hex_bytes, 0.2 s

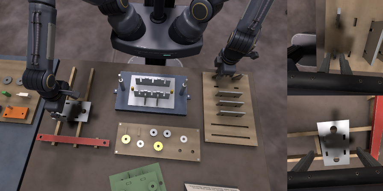R -320 732 279, 0 100 0, -9 0 -100, 108. L 325 764 439, 0 100 0, -9 0 -100, 22. Base. Camera 801, -1 91 40, 100 2 0

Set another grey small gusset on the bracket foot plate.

8008008008008008000498007FB802800800800CC6800800800
